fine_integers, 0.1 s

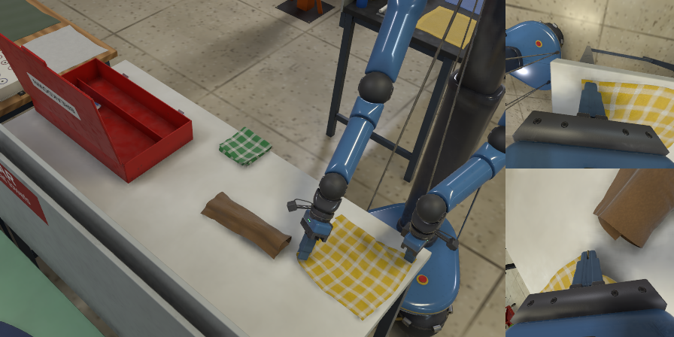R 684 -71 24, 55 6 -83, -51 -77 -39, 2. L 467 158 14, 1 0 -100, 100 0 1, 0. Base. Camera 1457 400 1305, -52 -46 -72, -68 74 3
68352,-7098,2398,-26384,9178,-7567,199,46694,15837,1367,22167,22164,7,0,0,0,0

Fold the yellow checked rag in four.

68364,-7089,2384,-26383,9174,-7568,249,45580,16320,1235,22190,22191,-28,0,-18,5,1
